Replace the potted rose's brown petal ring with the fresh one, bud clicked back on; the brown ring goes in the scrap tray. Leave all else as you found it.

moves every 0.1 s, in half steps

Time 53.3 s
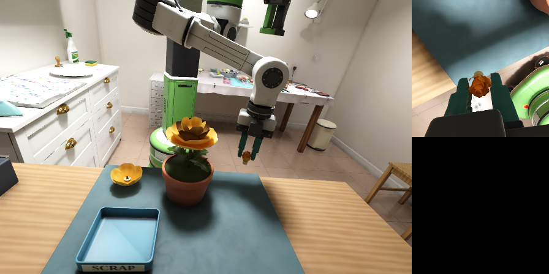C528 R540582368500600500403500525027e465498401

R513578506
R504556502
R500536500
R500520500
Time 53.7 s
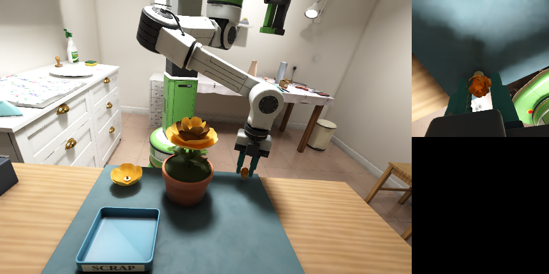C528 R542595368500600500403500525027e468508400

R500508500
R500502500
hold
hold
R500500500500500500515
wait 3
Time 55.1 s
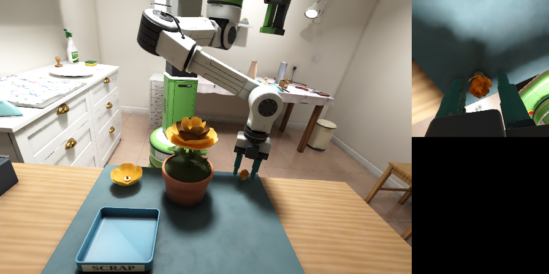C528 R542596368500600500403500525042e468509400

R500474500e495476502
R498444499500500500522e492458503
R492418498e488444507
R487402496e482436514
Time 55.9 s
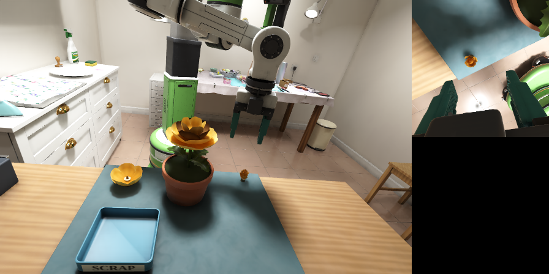C528 R534561365501600500403501525064e461487406

R444412477
R437418474
R428430469
R418444467
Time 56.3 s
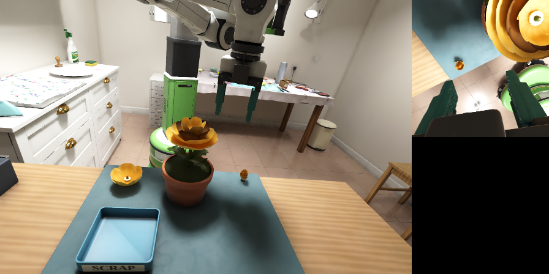C528 R522546360501600500403501525064e455478414

R408464464e470488534
R408484462e475494528
R416504466
R435512473
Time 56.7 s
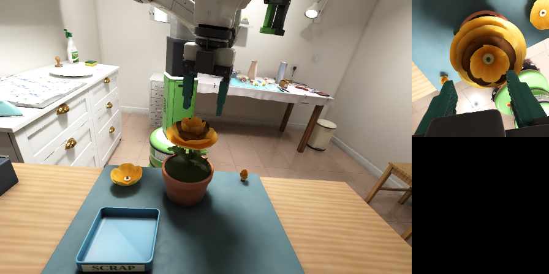C528 R503542352501600500403501525064e449478420

R465510485
R488504497
hold
hold
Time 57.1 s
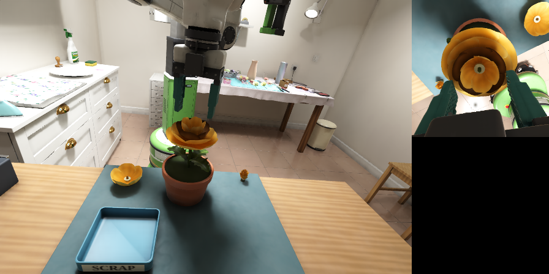C528 R498543351501600500403501525064e448480420

R500518500
R501534498
R503534499
R502522501
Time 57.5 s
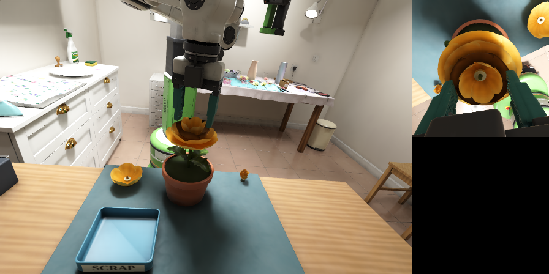C528 R499549350501600500403501525064e447483420

hold
R500504500
R500500500
R500500500500500500483
hold
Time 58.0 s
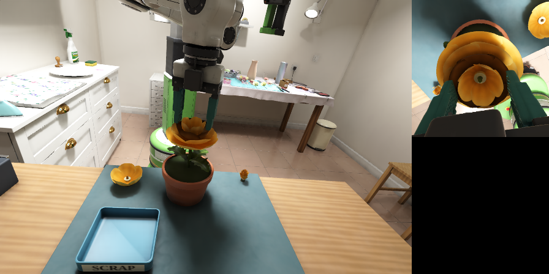C528 R498550350501600500403501525064e447484420

hold
hold
hold
hold
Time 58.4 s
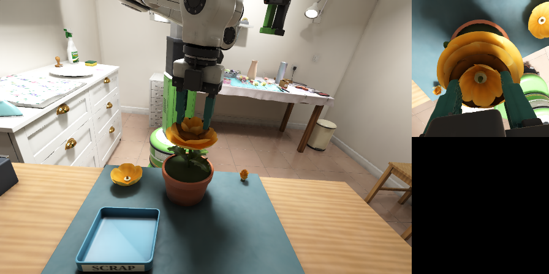C528 R499550350501600500403501525051e447484420

hold
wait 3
R499486502
R499472502
R499460502e505474503
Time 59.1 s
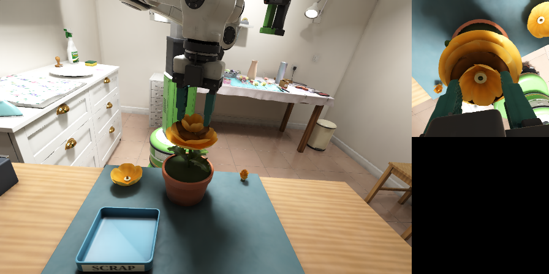C528 R499547351501600500403501525050e447482420

R500456500e507468504
R500468500
hold
hold
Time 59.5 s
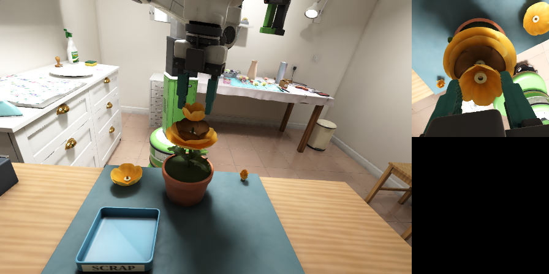C528 R498541351501600500403501525050e448478421

hold
R530492499
R562486497
R589492495499500502500
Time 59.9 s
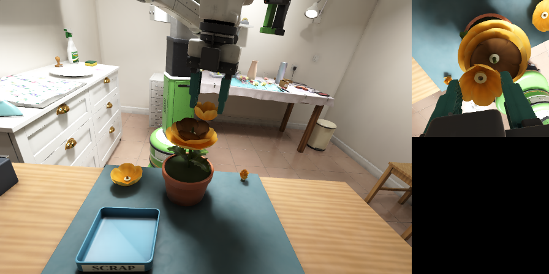C528 R507540350500600500403500525050e451477418

R600506495e556496449
R603528495e556506449
R596546496e553522450
R584566497e547536454
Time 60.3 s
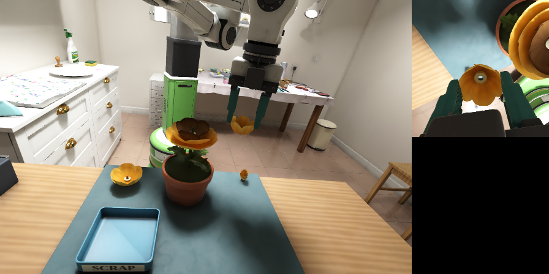C528 R528547349500600500403500525050e463479407

R574580498e545542458
R562588497
R553594497
R543600499
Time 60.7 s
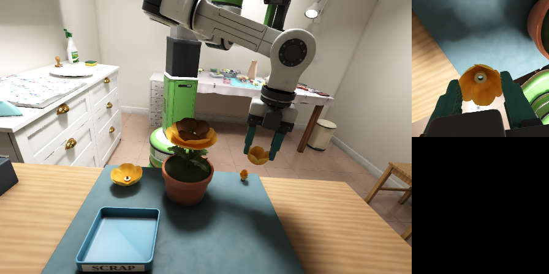C528 R541567348500600500403500525050e472490398

R534602499e528558478
R525604499e529558481
R516602499e522560486
R509584500e514552494
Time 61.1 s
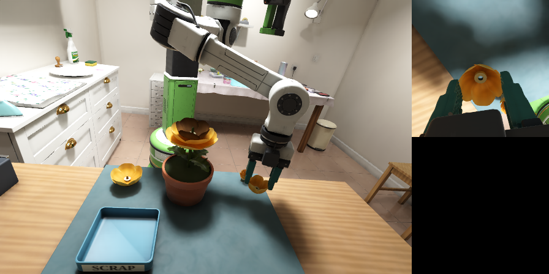C528 R546589348500600500403500525050e478503394

R500560500e508536497
R500538500
R500524500
hold
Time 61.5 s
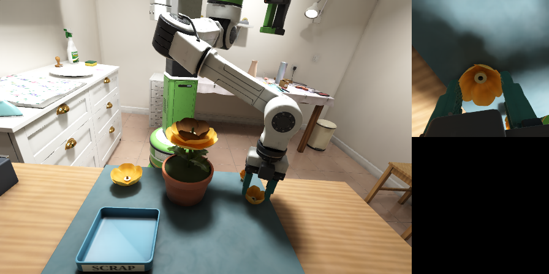C528 R547597348500600500403500525050e479509394

hold
R499502502500500500514
hold
hold
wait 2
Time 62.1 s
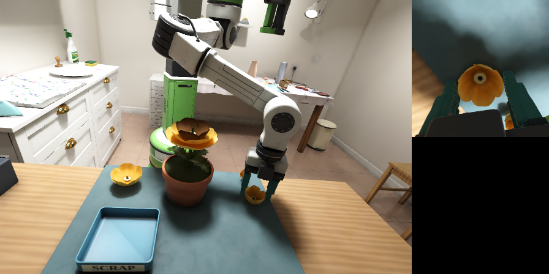C528 R546597348500600500403500525057e479509394

hold
hold
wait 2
R500472500
R498442499500500500523
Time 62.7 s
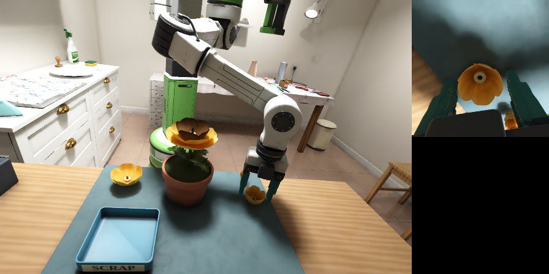C528 R546595348500600500403500525064e479508394

R494414499
R487400500e482434509
R477392502
R470394503502500501500
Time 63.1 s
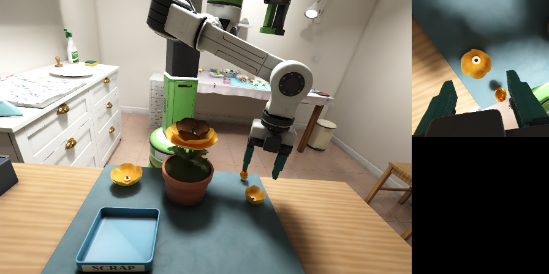C528 R544575348500600499403500525069e475496396

R459396502
R452400503e467436531
R440406504
R431416504
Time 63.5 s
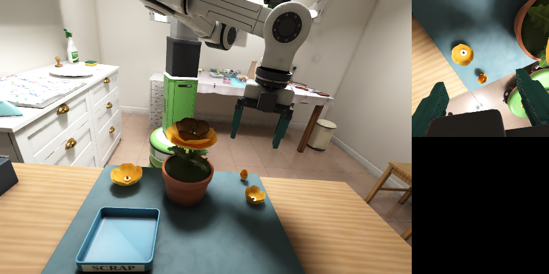C528 R533553349500600500403500525087e467483403

R418430504
R407448504e449472549
R397474505e447486550
R397498505e445502549
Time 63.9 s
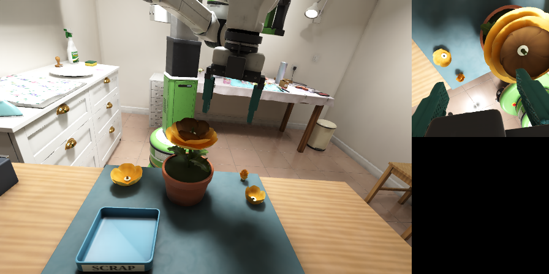C528 R514542350500600500403500525087e456477413

R409518504e454512540
R431526504
R463518502
R487504500
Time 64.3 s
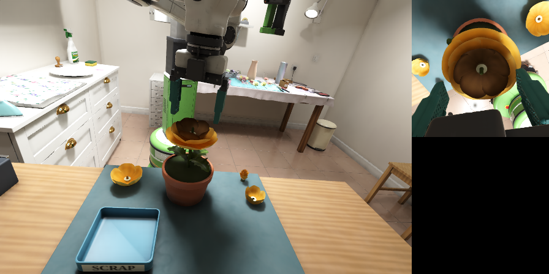C528 R499546350500600500403500525087e448480420

hold
hold
R502518501
R502536501
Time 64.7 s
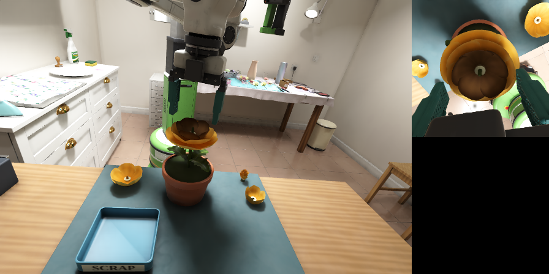C528 R498547350500600500403500525087e448481420

R500536500
R500522500
hold
R500504500
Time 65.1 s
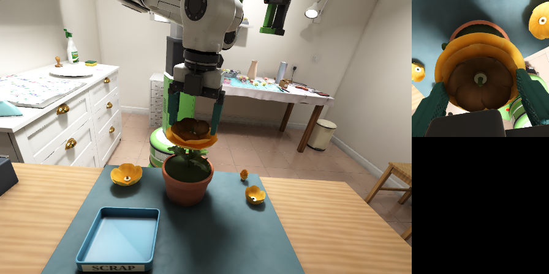C528 R499552350500600500403500525087e447484419

hold
R500500500500500500483
hold
hold
hold
